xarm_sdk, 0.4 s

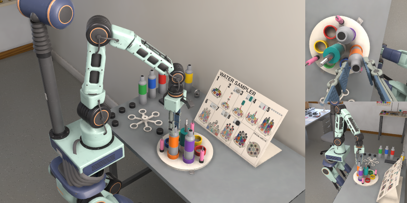R 320 -179 186, 0 0 -100, -93 -37 0, 37. Base. Camera -561 -1100 1264, 51 62 -59, 77 -64 0
arm.set_servo_cartesian([319.7, -179.4, 185.7, -179.8, 0.0, -68.5])
arm.set_gripper_position(227)
base.move(0.0, 0.0, 0.0)

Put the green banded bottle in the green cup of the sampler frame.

arm.set_servo_cartesian([319.7, -179.5, 202.7, -179.8, 0.0, -68.5])
base.move(0.0, -0.1, 0.0)
